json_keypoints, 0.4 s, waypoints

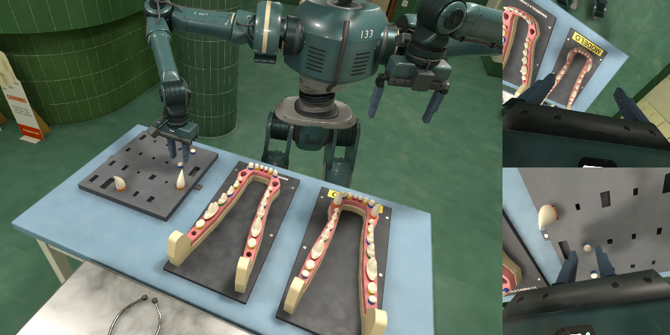R 304 -439 45, 0 0 -100, -30 -96 0, 33. L 416 100 320, 0 0 -100, 0 100 0, 110. Base. Camera 1074 -199 677, -76 -2 -64, -8 99 6
{"right": {"points": [304.2, -438.3, 165.0, 312.3, -413.2, 44.9, 296.4, -464.2, 45.1]}, "left": {"points": [416.1, 100.4, 440.1, 416.1, 165.3, 320.1, 416.1, 35.3, 320.2]}, "base": [0.0, 0.0, 0.000]}

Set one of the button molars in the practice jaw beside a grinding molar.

{"right": {"points": [301.7, -439.3, 134.5, 309.5, -414.4, 14.3, 293.7, -465.4, 14.6]}, "left": {"points": [416.5, 100.4, 440.1, 416.5, 165.3, 320.0, 416.5, 35.3, 320.1]}, "base": [-0.1, -0.1, 0.000]}
